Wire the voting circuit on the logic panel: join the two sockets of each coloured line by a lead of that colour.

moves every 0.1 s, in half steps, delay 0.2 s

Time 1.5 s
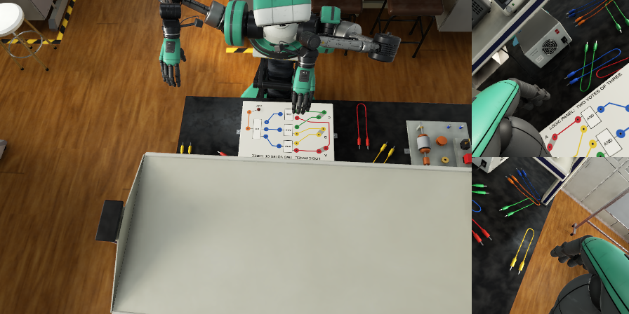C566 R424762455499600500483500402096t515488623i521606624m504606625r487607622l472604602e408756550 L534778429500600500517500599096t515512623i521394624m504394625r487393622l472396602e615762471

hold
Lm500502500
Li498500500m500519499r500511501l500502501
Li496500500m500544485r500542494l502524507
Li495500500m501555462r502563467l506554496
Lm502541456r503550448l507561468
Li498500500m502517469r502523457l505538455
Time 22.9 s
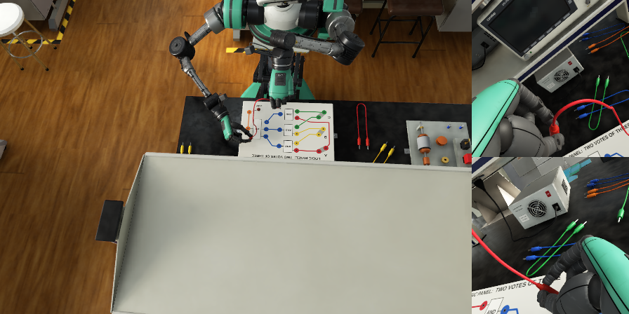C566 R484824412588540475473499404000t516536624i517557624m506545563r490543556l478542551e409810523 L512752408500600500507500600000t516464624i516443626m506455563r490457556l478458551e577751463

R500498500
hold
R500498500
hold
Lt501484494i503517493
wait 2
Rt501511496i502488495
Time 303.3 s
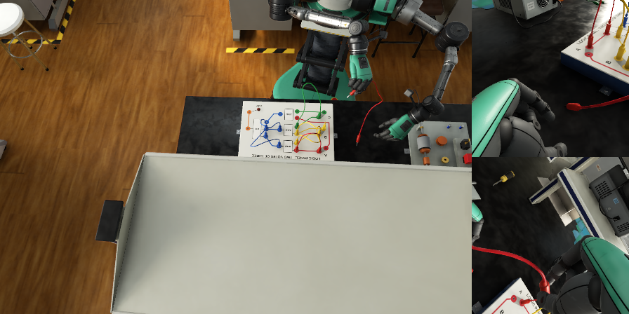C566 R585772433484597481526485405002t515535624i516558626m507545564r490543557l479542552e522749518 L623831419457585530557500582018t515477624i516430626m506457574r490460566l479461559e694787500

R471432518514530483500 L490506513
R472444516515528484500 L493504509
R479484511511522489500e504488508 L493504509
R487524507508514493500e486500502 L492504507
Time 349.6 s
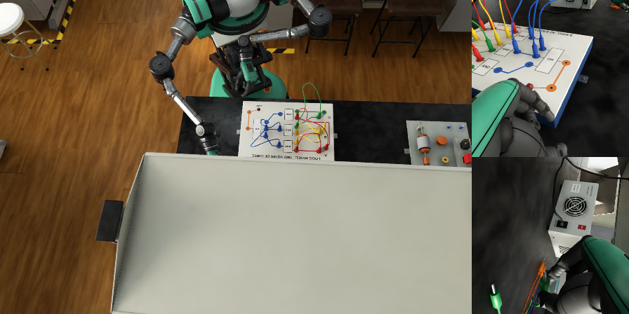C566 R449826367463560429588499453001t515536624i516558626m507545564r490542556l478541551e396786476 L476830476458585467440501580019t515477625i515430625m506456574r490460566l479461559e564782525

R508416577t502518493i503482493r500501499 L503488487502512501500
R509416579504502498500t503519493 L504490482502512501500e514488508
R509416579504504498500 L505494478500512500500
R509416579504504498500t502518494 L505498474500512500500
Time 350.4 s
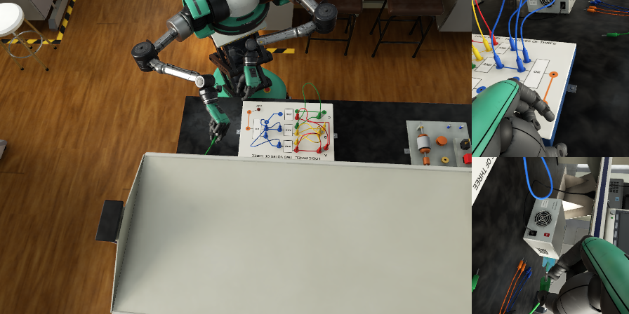C566 R452792399462564433586498449000t515536624i516558626m507545563r490543556l478541551e381777486 L477827468452584475454500589019t515477625i515430625m506456574r490460566l479461559e569780528

R511416577506504499500 L505508471500510500500
R512416578 L507506472499510502500
R511416580504502498500 L505506474499508502500e502498501
R509416579504504498500 L504506475499508502500
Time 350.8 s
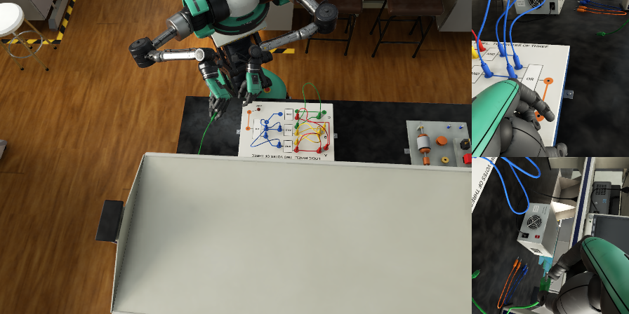C566 R454775416461566436585498447000t515536624i516558626m507545563r490543556l478541551e380772488 L478829462451584479461500592019t515477625i515430625m506456574r490460566l479461559e570781528

R509414579504504498500 L502506478500508500500
R511416580506504499500 L505508481500506500500
R511416580506504499500e529450492 L504506482500506500500
R509416579504504498500e531446496 L504504482500506500500
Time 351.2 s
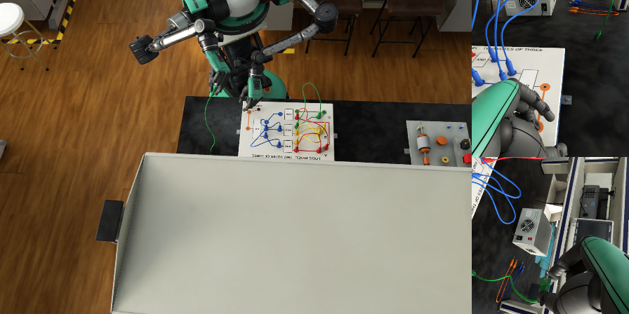C566 R456758432461568438584498445000t515536624i516558626m507545563r490543556l478541551e382766487 L479830457449584482467500594019t515477625i515430625m506456574r490460566l479461559e570782528

R509420576 L501504486500506500500
R508436570503502500500 L503506487500504500500
R506476551503502500500 L501502488499504502500
R504520531503502500500 L502502491
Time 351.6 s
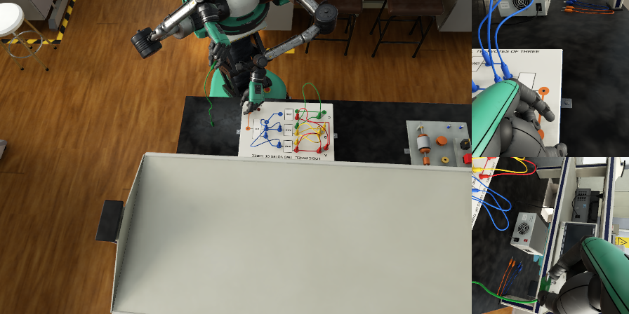C566 R458742448461570440582498443000t515536624i516558626m507545563r490543556l478541551e388756486 L480832453449584484471500596019t515477625i515430625m506456574r490460566l479461559e570782528

R502538514t502513496i502487496 L501502493500502500500
R499534504t502511496i502488496 L499502494
R500520500t501509497i501491497 L501500496498502499500
R500508500
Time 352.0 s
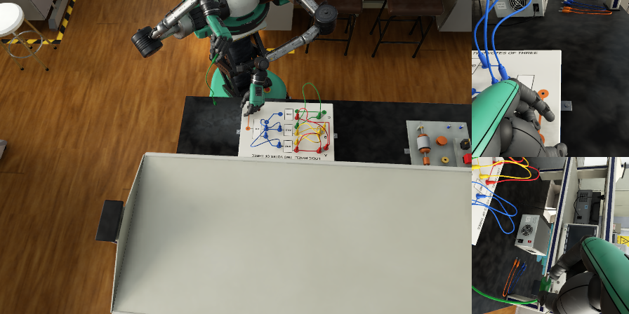C566 R458745454460571442582499442000t515536625i516558626m507545563r490543556l478541551e389755486 L480832451448584485473500596019t515477625i515430625m506456574r490460566l479461559e570783528

Rm500500501r500500501 L500498500500500500500
hold
hold
hold
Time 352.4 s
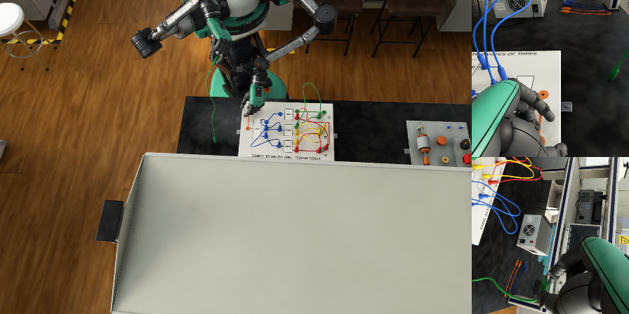C566 R458747454460571442582499442001t515536624i516558626m507545563r490543556l478541551e388756486 L480832451448584485473500596019t515477625i515430625m506456574r490460566l479461559e570783528

hold
hold
hold
hold
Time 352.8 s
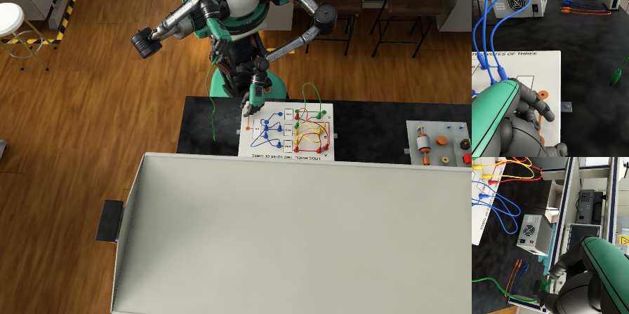C566 R458747454460571442582499442001t515536624i516558626m507545564r490543557l478541551e388756486 L480832451448584485473500596019t515477625i515430625m506456574r490460566l479461559e569783528

hold
hold
hold
hold
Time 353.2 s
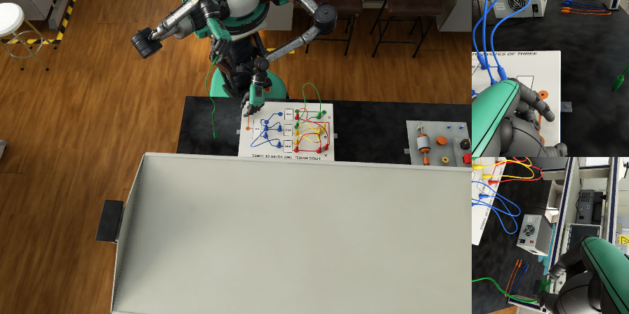C566 R458747454460571442582499442001t515536624i516558626m507545564r490543557l478541551e388756486 L480832451448584485473500596019t515477625i515430625m506456574r490460566l479461559e569783528

hold
hold
hold
hold
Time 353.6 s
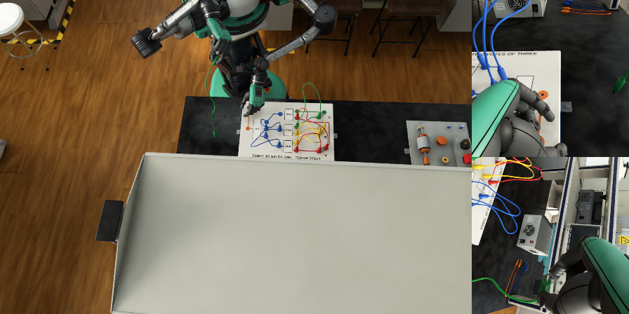C566 R458747454460571442582499442001t515536624i516558626m507545564r490543557l478541551e388756486 L480832451448584485473500596019t515477625i515430625m506456574r490460566l479461559e569783528

hold
hold
L491502493
L478504483497500500500
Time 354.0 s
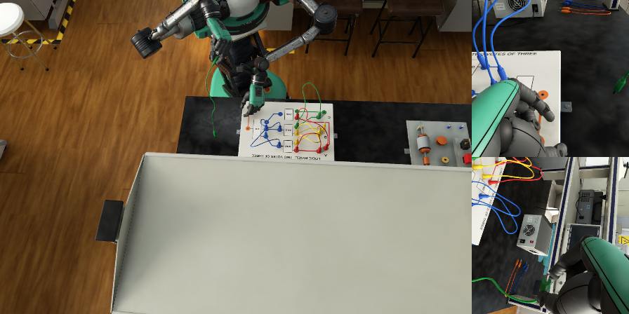C566 R458747454460571442582499442001t515536624i516558626m507545564r490543557l478541551e388756486 L480832451448584485473500596019t515477625i515430625m506456574r490460566l479461559e569783528

L461506469496500499500e460504476
L449508458493500499500e447506471
L434512445491500498500e428512466
L424512438490500500500e414532468
